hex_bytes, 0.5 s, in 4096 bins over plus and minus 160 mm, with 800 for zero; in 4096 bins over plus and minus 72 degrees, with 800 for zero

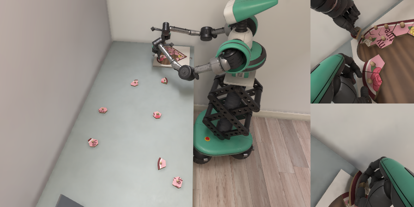R 75 1073 1808, -1 100 0, 8 1 100, 1, tips 18 34 106, 19 57 108, 7 44 66, -10 42 59, -22 41 54. L 33 1080 1615, -2 100 3, -1 3 -100, 11, tips 18 -28 107, 18 -65 108, 7 -43 69, -10 -42 61, -22 -40 55. Base. Camera 1942, 0 70 71, 100 0 0

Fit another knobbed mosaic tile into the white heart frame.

83F5AE8147E57F38D4FFF8008008008008008008008008008008008008008008004F6D0C7197EA8065ACE357F87EF7F980080080080080281B8018018197FE800812800800800
